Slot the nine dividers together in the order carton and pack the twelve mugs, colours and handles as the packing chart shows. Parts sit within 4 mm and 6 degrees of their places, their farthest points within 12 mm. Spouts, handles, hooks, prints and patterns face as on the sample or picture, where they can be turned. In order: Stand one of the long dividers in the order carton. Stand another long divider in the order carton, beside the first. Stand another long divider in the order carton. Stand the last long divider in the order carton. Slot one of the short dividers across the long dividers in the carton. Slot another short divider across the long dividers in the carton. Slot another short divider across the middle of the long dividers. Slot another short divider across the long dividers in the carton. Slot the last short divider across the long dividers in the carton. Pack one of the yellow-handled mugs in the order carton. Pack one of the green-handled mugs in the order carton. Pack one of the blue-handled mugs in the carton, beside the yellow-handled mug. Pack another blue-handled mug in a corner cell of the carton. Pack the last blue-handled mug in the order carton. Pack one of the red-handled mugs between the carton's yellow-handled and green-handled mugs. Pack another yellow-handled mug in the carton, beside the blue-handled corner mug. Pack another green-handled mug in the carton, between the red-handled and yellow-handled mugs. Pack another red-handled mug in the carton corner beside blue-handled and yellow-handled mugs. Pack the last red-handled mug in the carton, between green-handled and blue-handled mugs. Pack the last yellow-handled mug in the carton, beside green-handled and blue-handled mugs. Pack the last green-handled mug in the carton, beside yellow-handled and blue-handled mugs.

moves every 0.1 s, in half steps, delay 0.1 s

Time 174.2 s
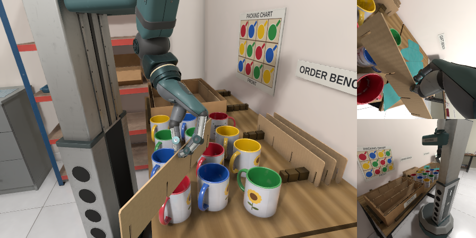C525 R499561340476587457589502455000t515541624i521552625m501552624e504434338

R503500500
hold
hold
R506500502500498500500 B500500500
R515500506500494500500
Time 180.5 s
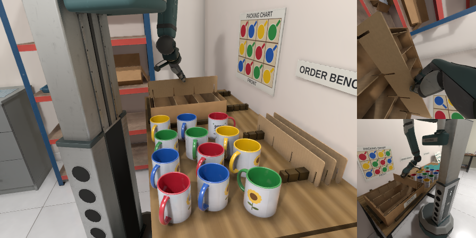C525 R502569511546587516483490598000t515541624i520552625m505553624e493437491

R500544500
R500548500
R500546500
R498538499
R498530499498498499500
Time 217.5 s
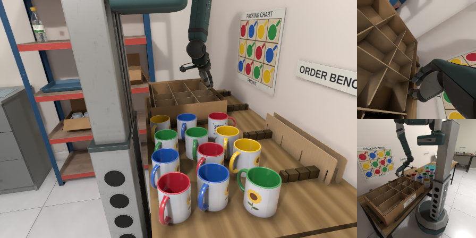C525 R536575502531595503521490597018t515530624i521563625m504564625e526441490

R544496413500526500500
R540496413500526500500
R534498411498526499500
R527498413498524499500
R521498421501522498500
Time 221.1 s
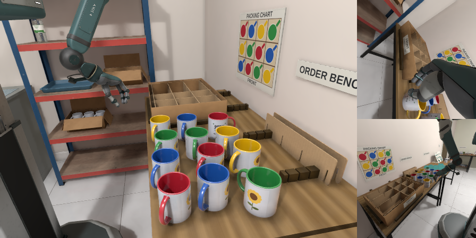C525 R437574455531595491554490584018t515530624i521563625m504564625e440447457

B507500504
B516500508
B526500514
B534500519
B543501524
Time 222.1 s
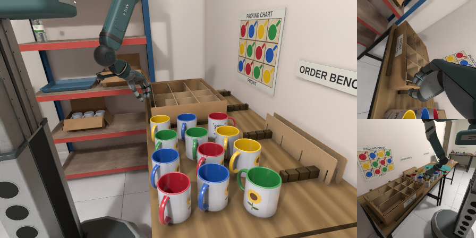C525 R462574470532595495542490590018t515530624i521563625m504564625e465447473

B569502538
B568502538
B566502537
B563502535
B558502532
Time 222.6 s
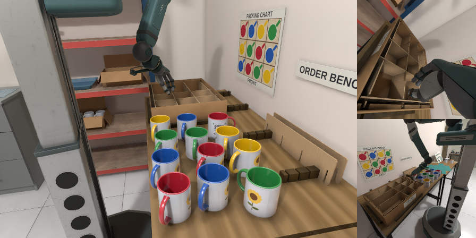C525 R491574493532595500528490596018t515530624i521563625m504564625e495447498

B552502528
B545501524
B537501519
B529501516
B520501511
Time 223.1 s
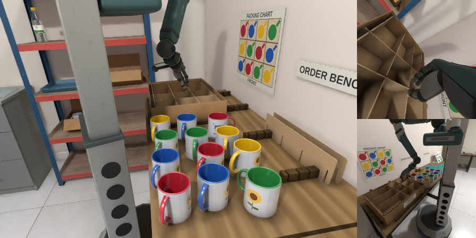C525 R506574510531595503519490598018t515530624i521563625m504564625e509447513

B510501504
hold
hold
hold
hold
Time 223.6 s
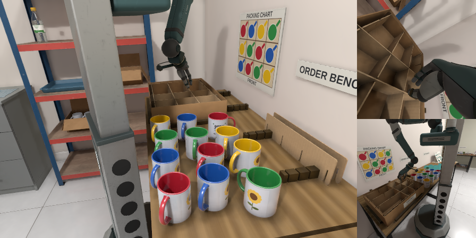C525 R509574512532595504517490598018t515530624i521563625m504564625e510447515

B500500500
R506500499500502500500
R514500498500504500500
R534502495500510500500
R553504492499516502500
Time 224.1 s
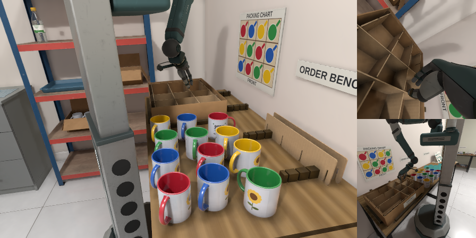C525 R511574512532595503520490598018t515530624i521563625m504564625e513446513

R567504487497520500500
R574504480497522500500
R578504476498524499500
R579504471498524499500
R578504468497524500500
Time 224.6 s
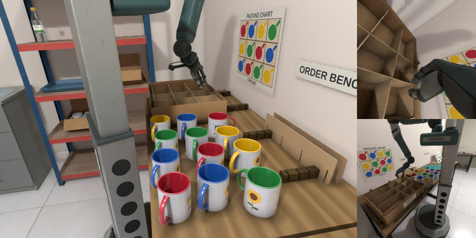C525 R530576507531595495539492592018t515530624i521563625m504564625e527443502

R577504463497524500500
R577504457497524500500
R576504452498522499500
R574504448498524499500
R573504445499524502500
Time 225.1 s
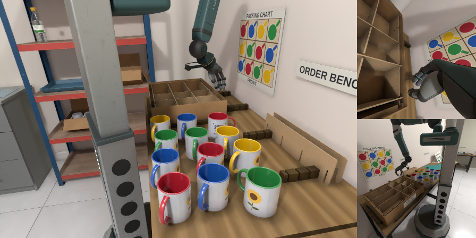C525 R550577496528595487558494581018t515530624i521563625m504564625e539442487

R572504439499524502500
R569504434497522500500
R565504429497522500500
R563504425499524502500
R560504422499524502500
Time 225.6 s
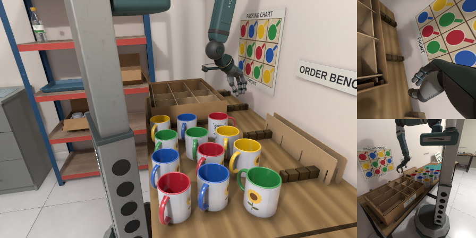C525 R567578481524595481573495568018t515530624i521563625m504564625e546441473

R556504417497522500500
R554504413497522500500
R549504410499524502500
R546504405499524502500
R543506402497522500500
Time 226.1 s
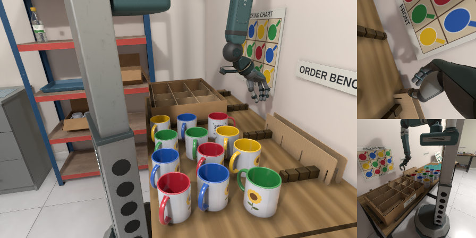C525 R583580459517595475586497551018t515530624i521563625m504564625e552441455

R538506399497522500500
R532504397500524500500
R527502393500524500500
R523504392499522502500
R516504397499520502500
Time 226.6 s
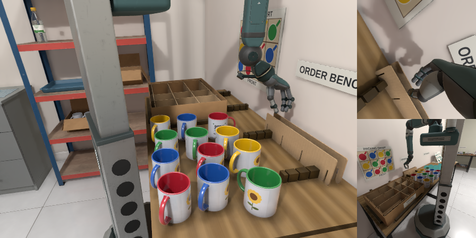C525 R593581429510595471596499528018t515530624i521563625m504564625e552443432

R512504410499518502500
R506502438500512500500
R501500466500506500500
R499500484
hold
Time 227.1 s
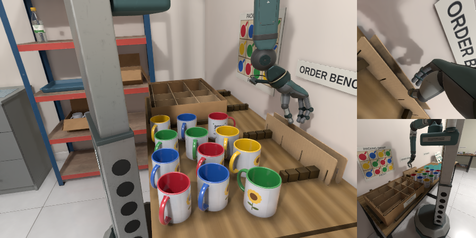C525 R595582413505595470599500517018t515530624i521563625m504564625e551444423

R500500497500500500500
hold
R502502501
R504518501502500504500
R504534501502500507500
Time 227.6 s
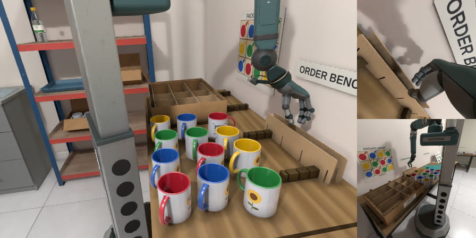C525 R596583412505595470599500517018t515530624i521563625m504564625e551445423

R503542500501500506500
R503540500500500503500
R502530501
R499520502
R499510502t500500501m500500501
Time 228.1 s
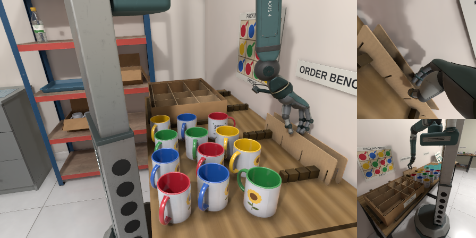C525 R596592412502596471599503516017t515530624i521563625m504563624e551453423

Rt500504500i500496500m500497501
Rt500504500
Rt500505500i500496500m500497501
Rt500504500i500496500m500497501
Rt500503500i500496500m500497501
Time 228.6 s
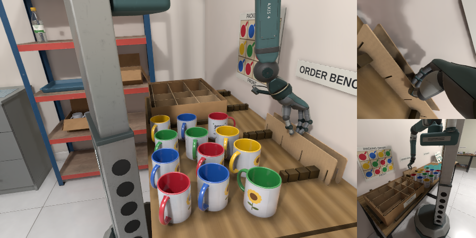C525 R597592412503596471599502516009t515534624i521559625m504558624e551454423

Rt500504500i500496500m500496500
Rt500499500i500496500m500495500
Ri500496500
Ri500496500m500495500
Rt501510497i500496498m501498499
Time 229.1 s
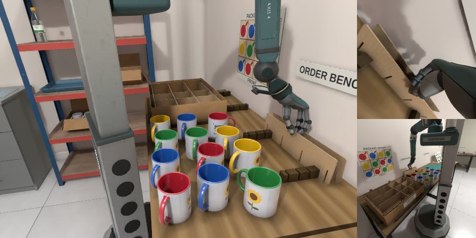C525 R596592412502596471599503517003t515535624i521552625m504553625e551454423

Rt502523492i499488494m501495497
Rt504533485i498482490m501492495
R500500500t504532485i498480489m500490494
Rt504531484i498479488
Rt504532484m501489494
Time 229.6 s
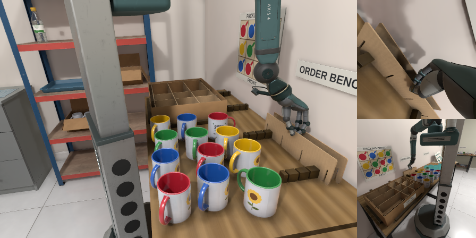C525 R596593412502596471599503516000t515540624i521551625m504552625e551454423

Rt505533483i498478488
Rm502489494
Rt505534482i498477488
hold
hold
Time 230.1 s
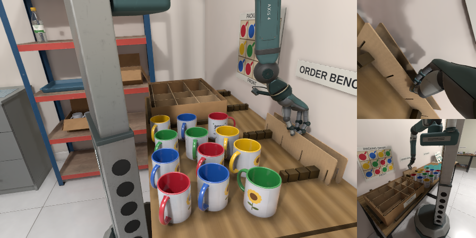C525 R596593412501596471599503516000t515540624i521551625m503552624e551454423

hold
R500494500
R500482500
R498456499
R500432497
